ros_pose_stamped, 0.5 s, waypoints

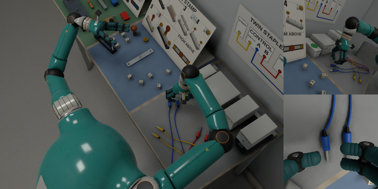R 504 32 44, -14 11 -98, -75 64 18, 24, tips 0 -21 129, 12 20 130, -12 20 130. L 463 375 252, 45 -89 -7, -81 -44 39, 126, tips 0 75 145, 12 -74 147, -12 -74 147. Base. Camera 16 -400 1310, 26 40 -88, 76 -65 -7
right_pose: {position: {x: 0.5040, y: 0.0317, z: 0.0437}, orientation: {x: 0.417, y: -0.905, z: -0.080, w: 0.038}}
right_gripper: {position: 0.0238}
right_thumb: {thumb_x: 0.0000, thumb_y: -0.0210, thumb_z: 0.1291}
right_index: {index_x: 0.0115, index_y: 0.0198, index_z: 0.1302}
right_middle: {middle_x: -0.0115, middle_y: 0.0199, middle_z: 0.1302}
left_pose: {position: {x: 0.4631, y: 0.3754, z: 0.2518}, orientation: {x: 0.687, y: -0.251, z: 0.498, w: 0.466}}
left_gripper: {position: 0.1261}
left_thumb: {thumb_x: 0.0000, thumb_y: 0.0751, thumb_z: 0.1454}
left_index: {index_x: 0.0115, index_y: -0.0741, index_z: 0.1465}
left_middle: {middle_x: -0.0115, middle_y: -0.0741, middle_z: 0.1465}
base: {forward: 0.0000, left: 0.0000, turn_left: 0.000}

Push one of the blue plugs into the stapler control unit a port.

right_pose: {position: {x: 0.4994, y: 0.0239, z: 0.0007}, orientation: {x: 0.437, y: -0.895, z: -0.078, w: 0.040}}
right_gripper: {position: 0.0240}
right_thumb: {thumb_x: 0.0000, thumb_y: -0.0212, thumb_z: 0.1293}
right_index: {index_x: 0.0115, index_y: 0.0201, index_z: 0.1304}
right_middle: {middle_x: -0.0115, middle_y: 0.0201, middle_z: 0.1304}
left_pose: {position: {x: 0.4632, y: 0.3752, z: 0.2518}, orientation: {x: 0.687, y: -0.251, z: 0.498, w: 0.466}}
base: {forward: -0.0001, left: -0.0001, turn_left: 0.000}
